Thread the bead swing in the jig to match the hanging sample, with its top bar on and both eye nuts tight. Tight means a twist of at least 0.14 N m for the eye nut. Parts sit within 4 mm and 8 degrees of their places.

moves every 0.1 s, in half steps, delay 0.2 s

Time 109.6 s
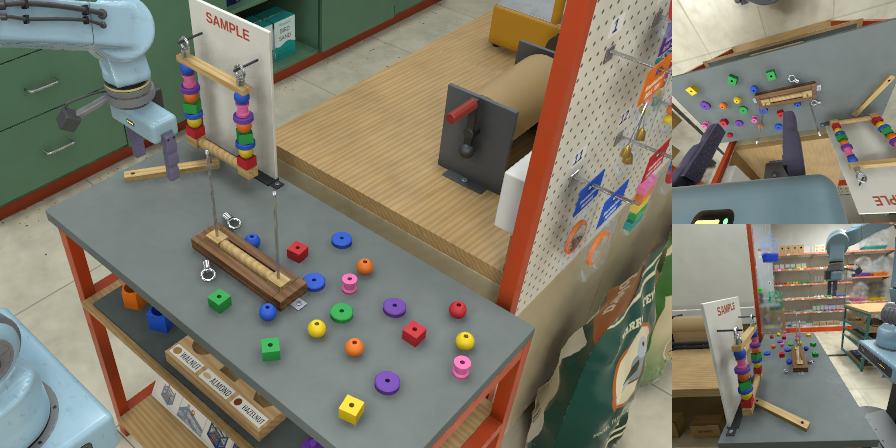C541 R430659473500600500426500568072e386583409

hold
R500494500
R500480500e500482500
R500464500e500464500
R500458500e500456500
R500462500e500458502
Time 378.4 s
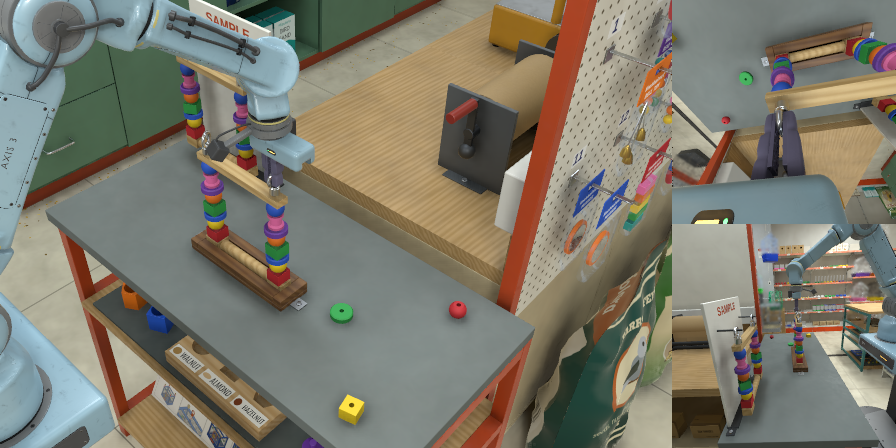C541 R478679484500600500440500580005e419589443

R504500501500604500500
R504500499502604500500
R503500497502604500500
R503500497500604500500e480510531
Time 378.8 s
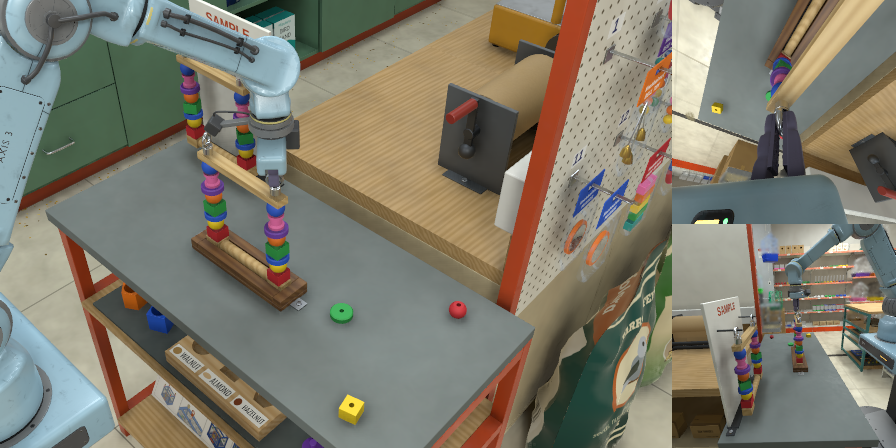C541 R479679484500600500513500599005e416590448

R503500497500604500500
R502500498500604500500
R501500496500604500500
R501500496500604500500
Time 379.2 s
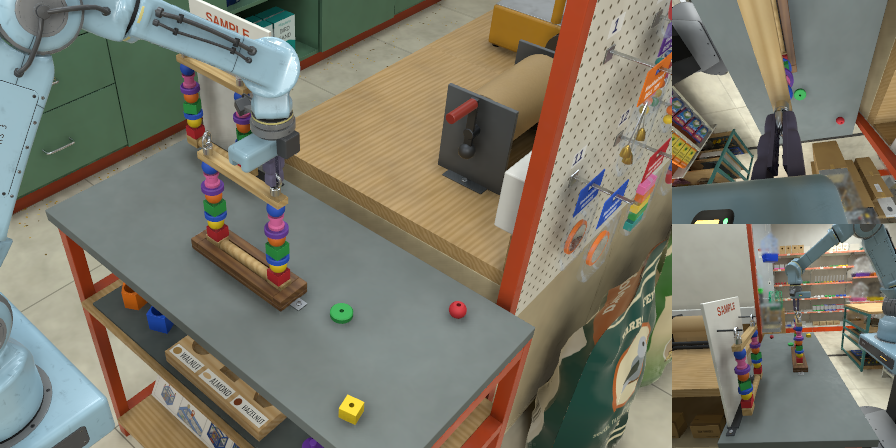C541 R479679484500600500580500560005e412592454

R501500496500604500500
R501502496500604500500
R499502496500604500500
R497502497500604500500
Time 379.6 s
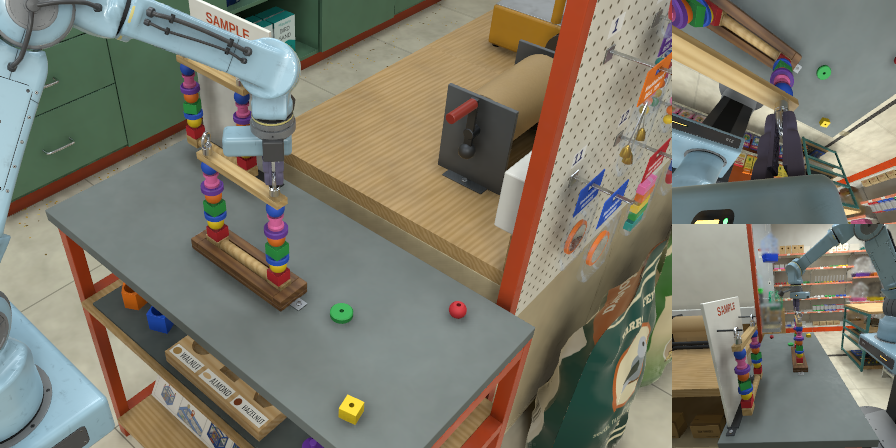C541 R479679483500600500599500487005e408595461

R498502498500604500500
R500502498500604500500
R500502498500574500500
R500502500500530500500
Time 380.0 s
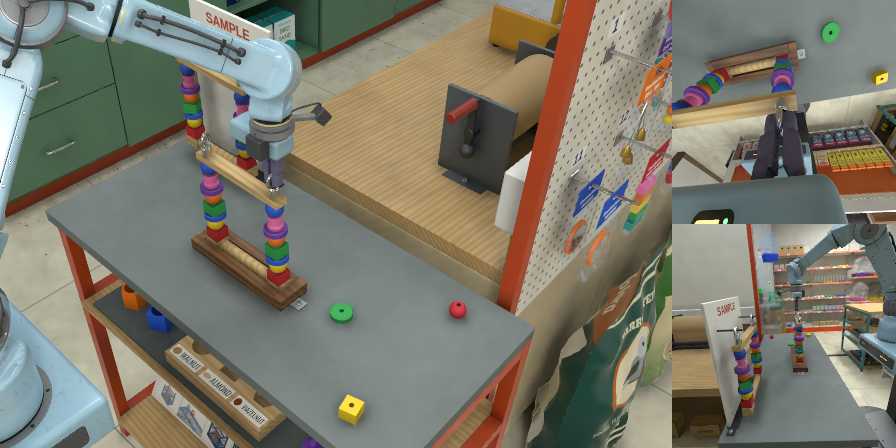C541 R479679482500600500560500420005e403601469

R500502500500506500500
hold
R500502500500500500514
hold
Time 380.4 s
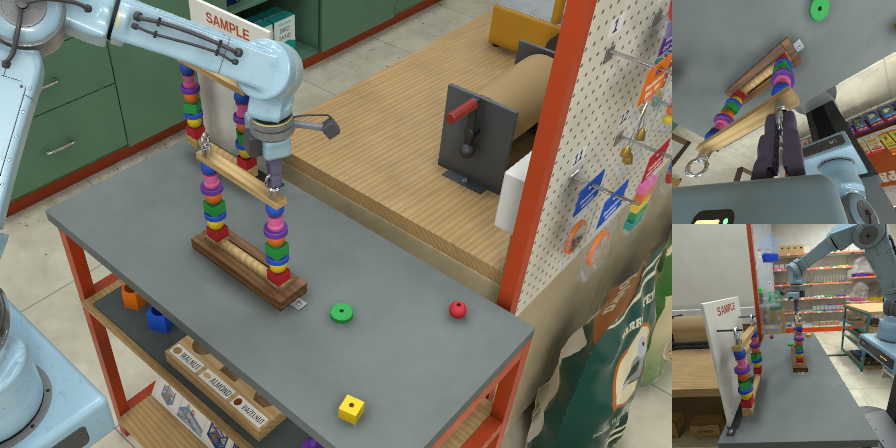C541 R479679482500600500540500408005e402602471

hold
hold
R500498500
R503484495500488500500
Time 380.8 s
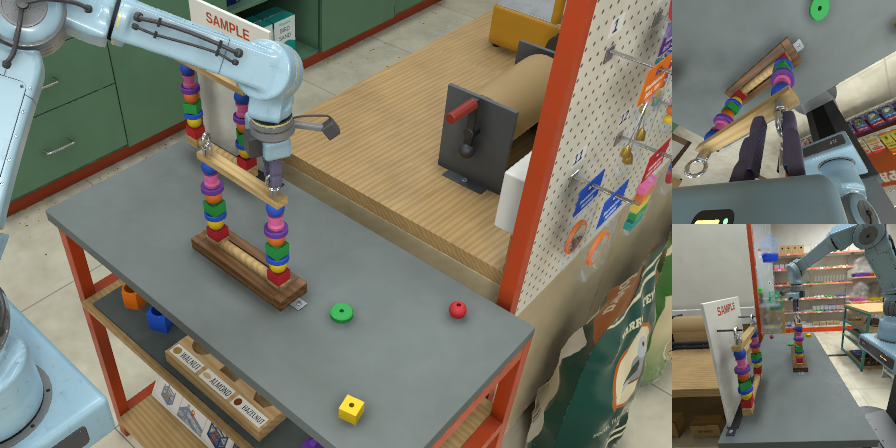C541 R479679482500600500540500408020e402602471

R506466490500472500500
R505468493500444500500
R500484500500412500500
R499498504500396500500
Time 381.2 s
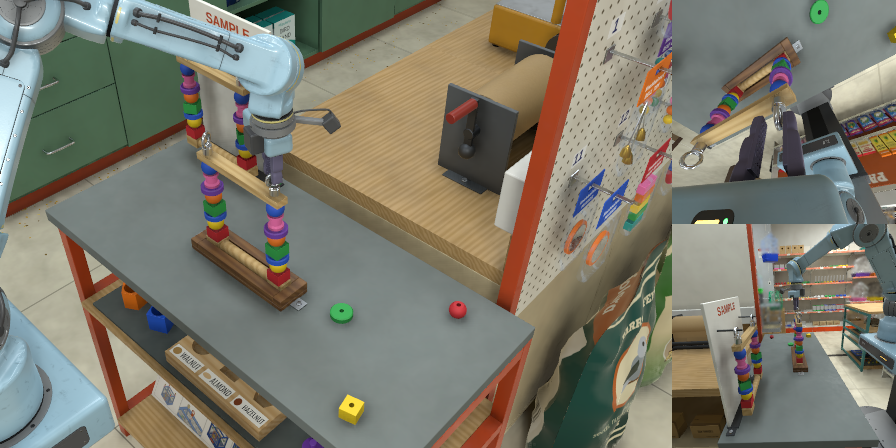C541 R480674481500600500560500420020e403598466

R499500504500392500500
R499498504500394500500
R499498504500394500500
R499500504500390500500
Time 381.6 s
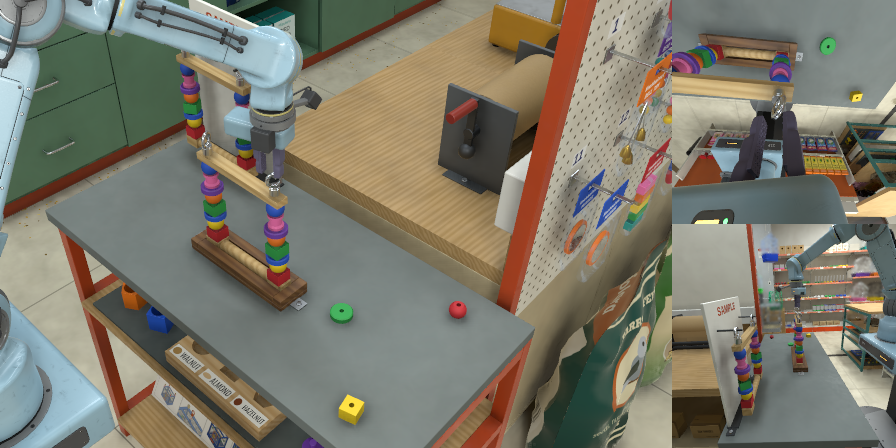C541 R479673482500600500597500477020e407593457

R499500504500392500500
R499500504500392500500
R498500502500392500500
R498500502500390500500
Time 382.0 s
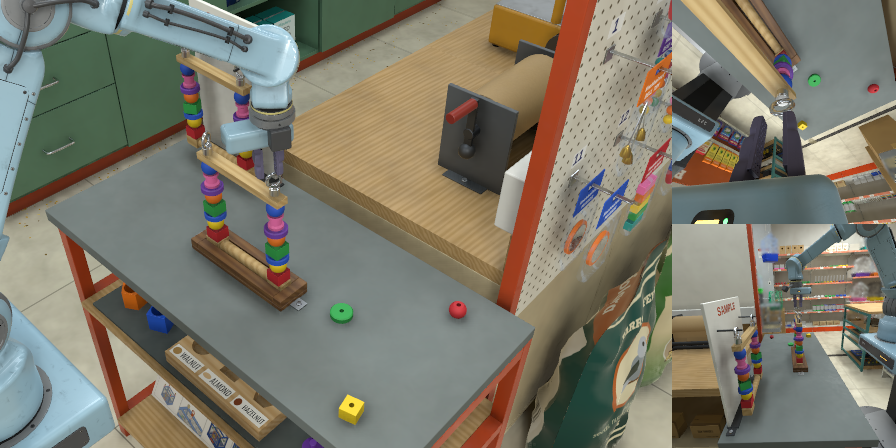C541 R479673483500600500584500555020e412590450

R497500505500390500500
R497500505500392498500
R499500504500394498500
R497512505498414500500
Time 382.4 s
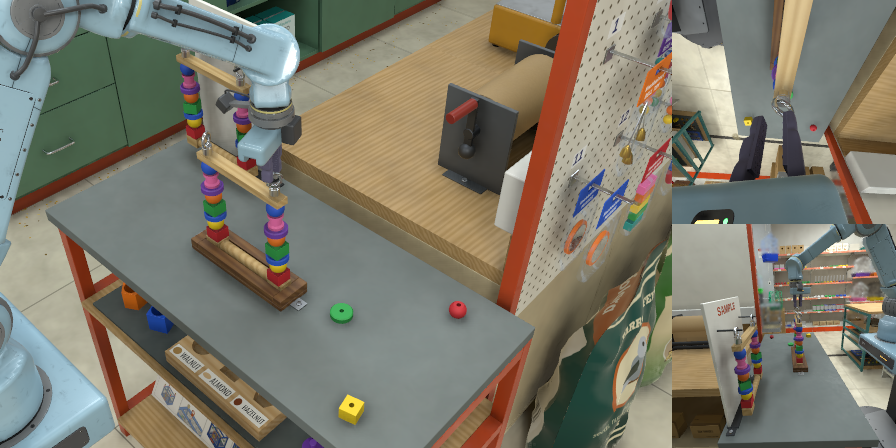C541 R479673484500600500517500599020e415588445

R494528510498442500500
R495532505500468500500
R501518494500490500480
R504506491500532500500
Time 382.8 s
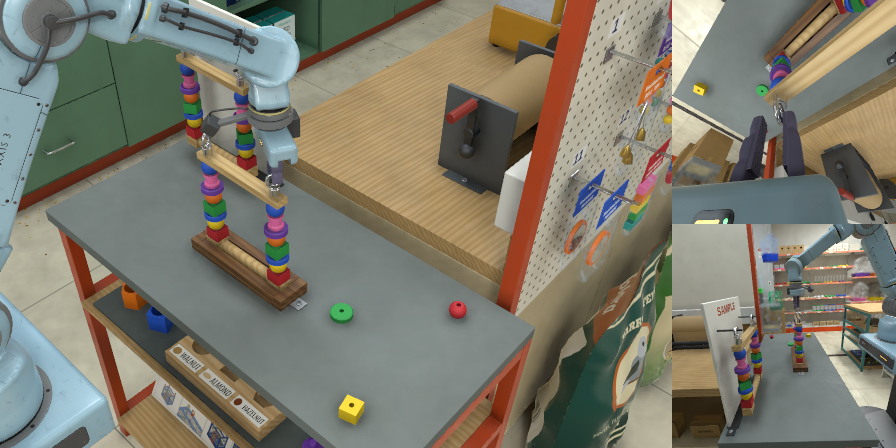C541 R478677485500600500461500592020e418589444

R503502497500576500500
R502502500500600500500
R504502499500606500500e481508533
R504502499500608500500
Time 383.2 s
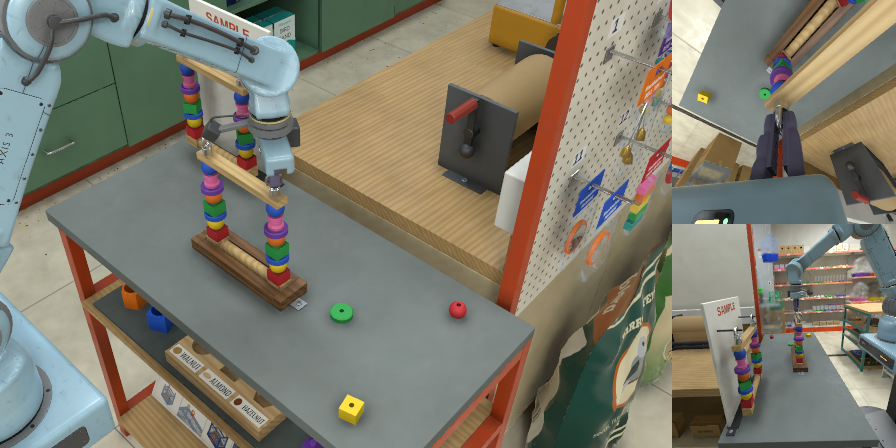C541 R478678484500600500494500600006e417589446

R504502499500606500500
R502502498502606500500
R502502498502608500500
R502502498500606500500
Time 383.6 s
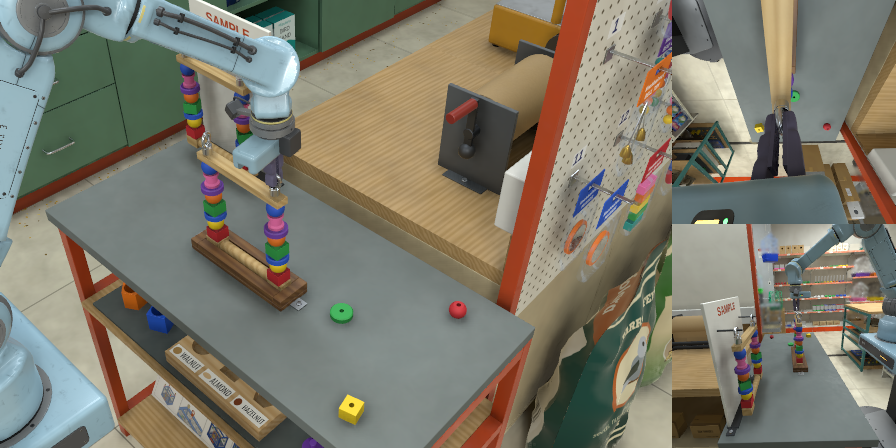C541 R479678484500600500568500573005e412591453

R502504498500606500500
R502504498500596500500
R499502496500582500500
R500502498500570500500
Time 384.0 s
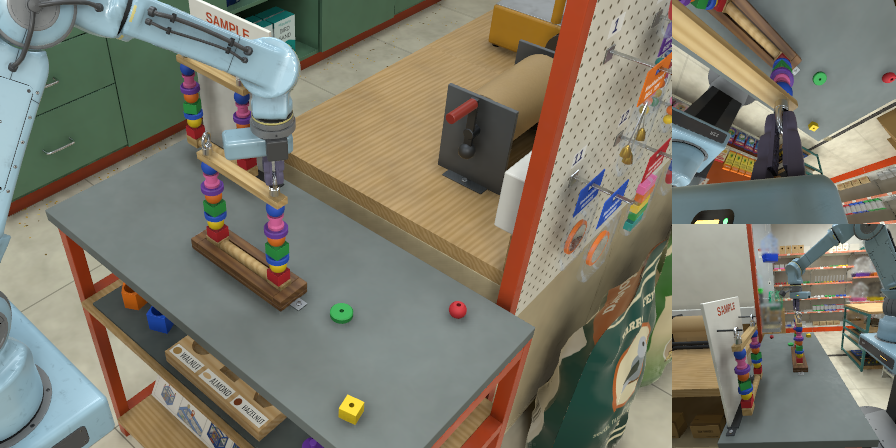C541 R479678483500600500600500503005e408594460

R500502498500560500500
R500502498500548500500
R500504498500540500500
R500502500500528500500
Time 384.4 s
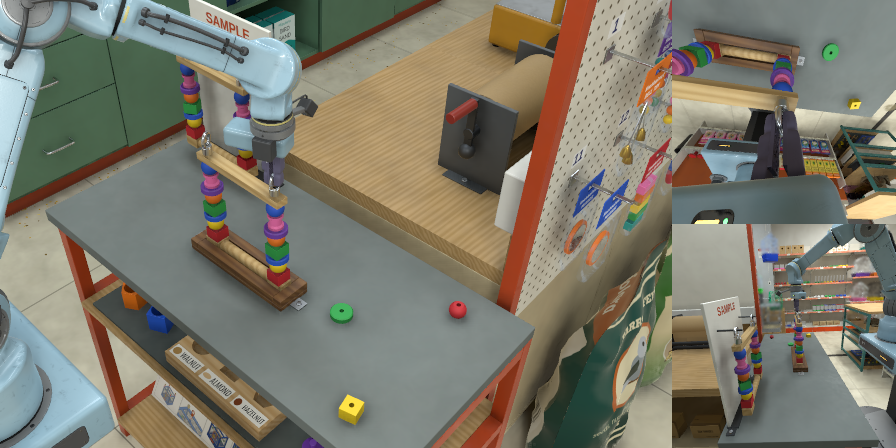C541 R479678483500600499590500457006e406597464

R500502500500514500500
hold
hold
R500502502500504500518
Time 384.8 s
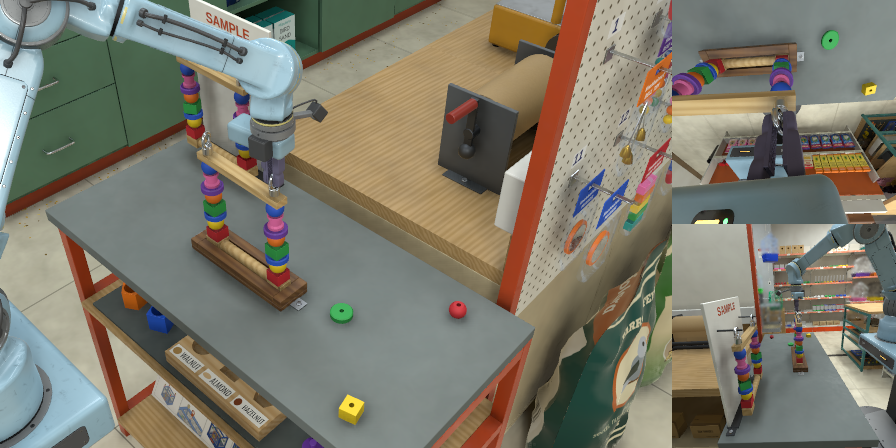C541 R479678482500600500583500444008e405598465

hold
hold
hold
hold
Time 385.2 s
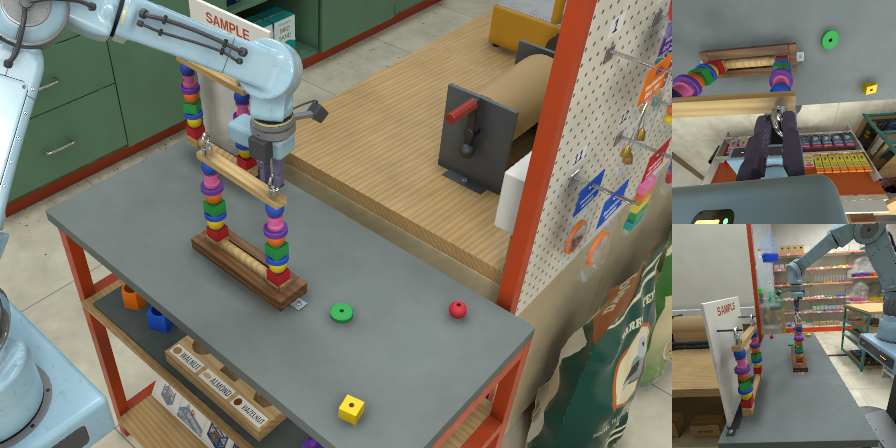C541 R479679482500600500582499443026e405598465

R498502500
hold
hold
R505478497
R508458492502500502500
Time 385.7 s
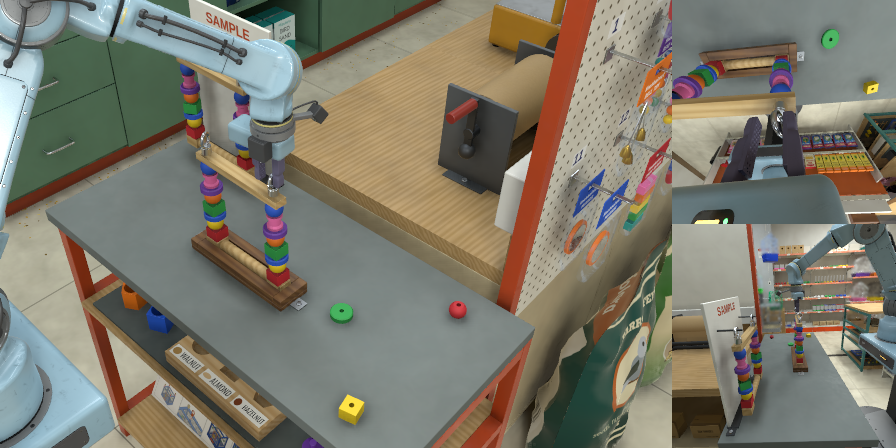C541 R479679482500600500582499443026e405598466

R499454486502498502500
R484460483500492500540
R457462471500486500540
R436464453500484500540
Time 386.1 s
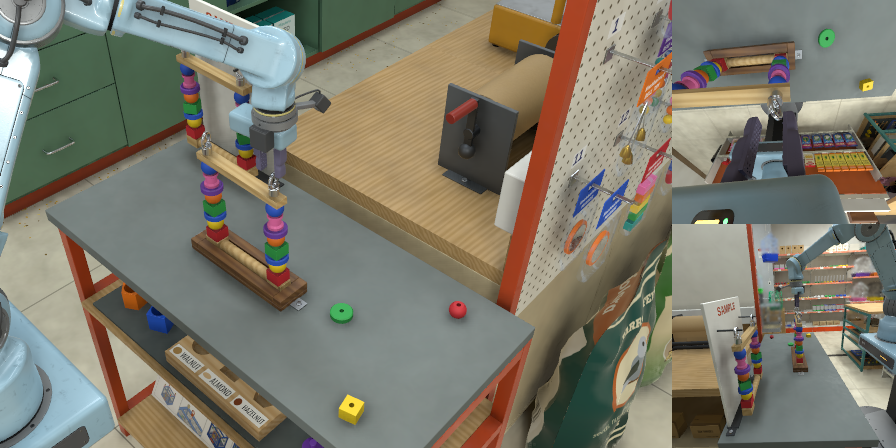C541 R479671480500600501583501444026e404593460

R429468446500484500535
R434474451500486500500
R451480464498490500500
R468486474498492500500
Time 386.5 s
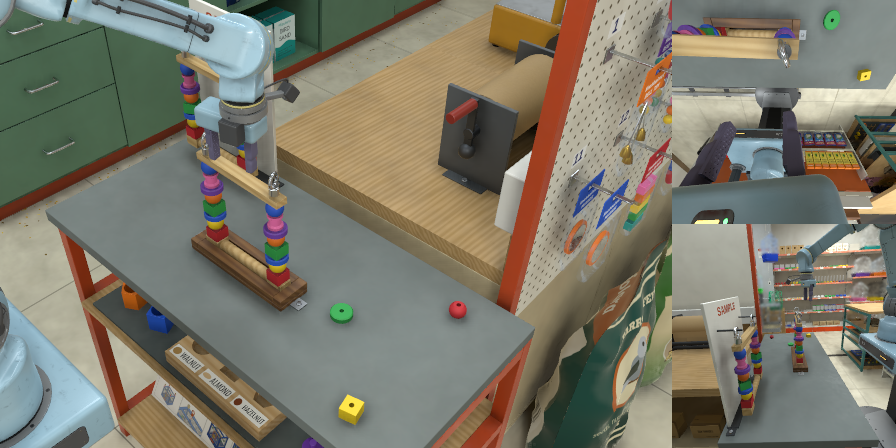C541 R466664471500600501589501454071e392582445

R483496489
hold
R500500500
hold
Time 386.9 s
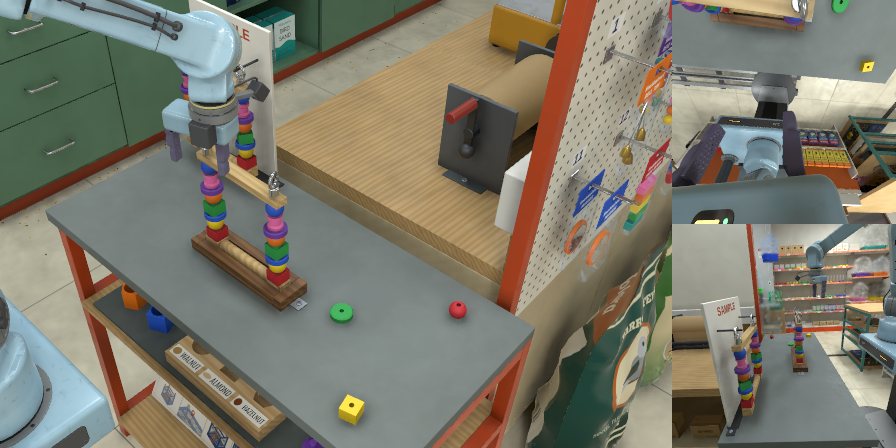C541 R460661466500600501591500459072e390579439

hold
hold
hold
hold
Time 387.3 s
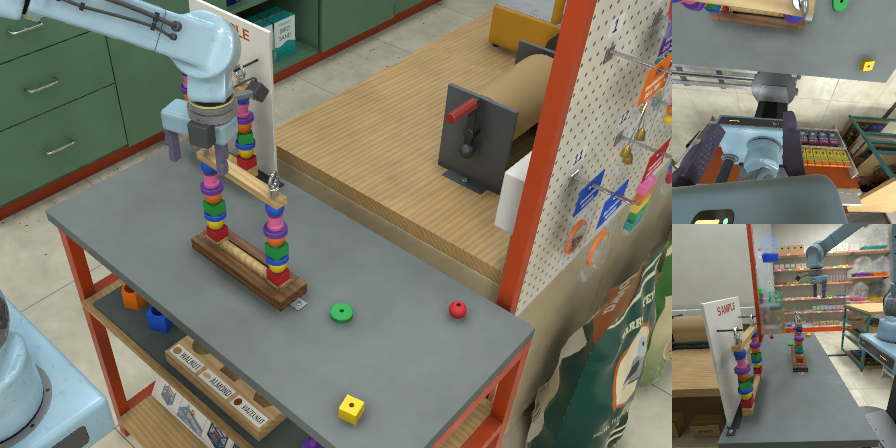C541 R460661466500600500591500459072e390579439

hold
hold
hold
hold
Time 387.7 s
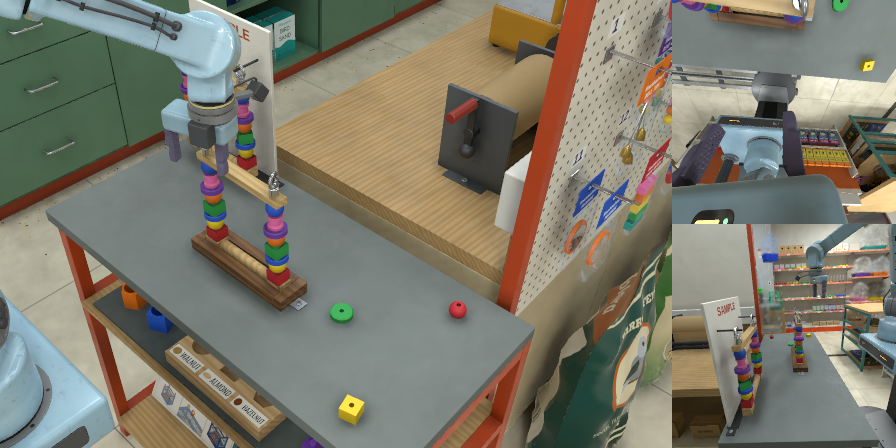C541 R460661466500600500591500459072e390580439

hold
hold
hold
hold
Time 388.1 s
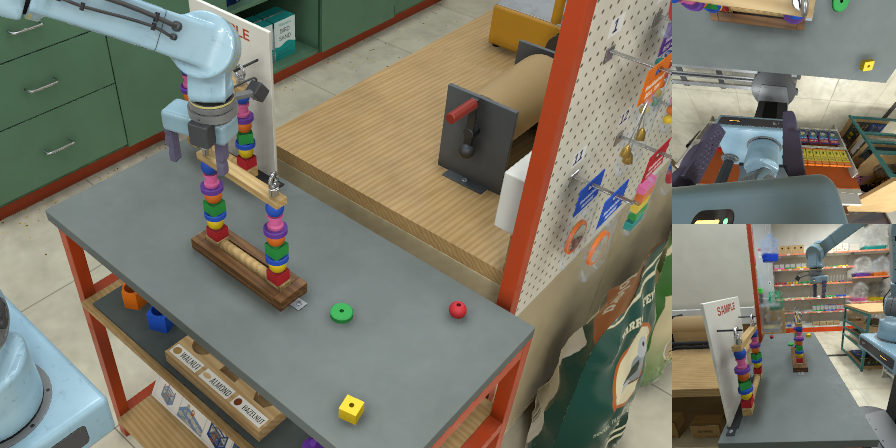C541 R460661466500600500591500459072e390580439

done
